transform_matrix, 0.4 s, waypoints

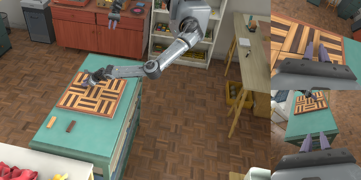R 499 -368 217, 30 76 -57, 93 -36 0, 29. L 737 148 60, 67 -38 -64, -34 -92 18, 22. Base. Camera 611 1545 1234, -13 -73 -67, -99 14 4
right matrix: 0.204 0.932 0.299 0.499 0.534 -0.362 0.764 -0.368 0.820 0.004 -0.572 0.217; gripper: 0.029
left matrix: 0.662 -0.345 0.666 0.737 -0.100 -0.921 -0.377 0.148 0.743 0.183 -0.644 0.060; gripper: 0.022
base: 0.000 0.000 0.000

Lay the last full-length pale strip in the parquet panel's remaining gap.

right matrix: 0.204 0.932 0.299 0.499 0.535 -0.362 0.764 -0.368 0.820 0.004 -0.572 0.217
left matrix: 0.600 -0.358 0.715 0.741 -0.227 -0.934 -0.277 0.141 0.767 0.004 -0.642 0.053; gripper: 0.016
